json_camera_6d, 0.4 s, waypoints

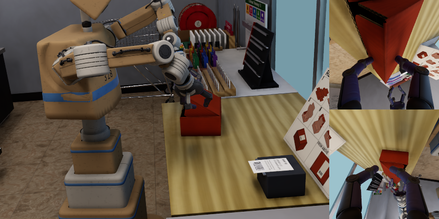R 120 -15 1455, 37 47 80, -93 15 34, 25, tips 0 -21 146, 0 20 147. L 107 -70 1735, 33 93 -18, 90 -37 -25, 50, tips 0 34 145, 0 -33 146. Base. Camera 669, -7 -94 -34
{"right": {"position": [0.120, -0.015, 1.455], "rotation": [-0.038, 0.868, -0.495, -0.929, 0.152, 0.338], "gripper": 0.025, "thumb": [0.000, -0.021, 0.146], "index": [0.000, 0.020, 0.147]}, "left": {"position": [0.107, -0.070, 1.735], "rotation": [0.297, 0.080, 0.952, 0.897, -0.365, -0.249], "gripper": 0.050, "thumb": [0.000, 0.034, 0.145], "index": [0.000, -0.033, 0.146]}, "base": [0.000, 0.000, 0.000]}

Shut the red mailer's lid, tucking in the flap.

{"right": {"position": [0.120, -0.014, 1.455], "rotation": [-0.047, 0.869, -0.493, -0.929, 0.143, 0.340], "gripper": 0.025, "thumb": [0.000, -0.021, 0.146], "index": [0.000, 0.020, 0.147]}, "left": {"position": [0.110, -0.065, 1.737], "rotation": [0.336, 0.059, 0.940, 0.850, -0.449, -0.276], "gripper": 0.030, "thumb": [0.000, 0.028, 0.145], "index": [0.000, -0.023, 0.145]}, "base": [0.000, 0.000, 0.000]}
